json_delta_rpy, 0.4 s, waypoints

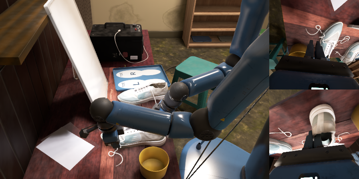R 394 15 57, 42 6 -91, -12 99 1, 8. L 505 201 116, -9 -25 -96, 36 -91 20, 10. Base. Camera 293 772 825, 19 -78 -60, -97 -25 1

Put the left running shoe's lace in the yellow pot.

{"right": {"position": {"x": -0.2, "y": -0.9, "z": -3.3}, "rotation": {"roll": 0.0, "pitch": 0.1, "yaw": 0.1}, "grip": 0.00}, "left": {"position": {"x": -30.8, "y": -105.9, "z": -15.2}, "rotation": {"roll": -10.8, "pitch": 2.9, "yaw": 0.3}}, "base": {"forward": 0.1, "left": 0.0, "turn_left": 0.0}}
